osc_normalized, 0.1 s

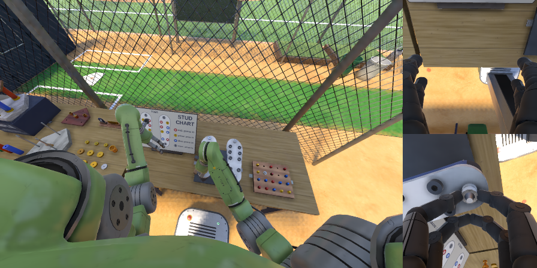R 357 61 191, 4 14 -99, -96 28 0, 15, tips 19 -15 145, 18 15 146, -18 5 141, -18 -4 141. L 397 352 285, 0 0 -100, 0 -100 0, 126, tips 18 74 147, 18 -74 147, -18 -74 147, -18 74 147. Base. Camera 104 15 918, 56 10 -83, 18 -98 0

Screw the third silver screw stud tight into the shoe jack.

[0.018, -0.015, 0.000, -0.010, 0.002, -0.348, 1.00, 0.000, 0.000, 0.000, 0.000, 0.000, 0.000, 0.000, 0.000, 0.000, 0.000, 0.000, 0.000, 0.000, 0.000, 0.000, 0.000, 0.000, 0.000, -1.00, 0.000, 0.000, 0.000, 0.000, 0.000, 0.000, 0.000, 0.000, 0.000, 0.000, 0.000, 0.000, 0.000, 0.000, 0.000]
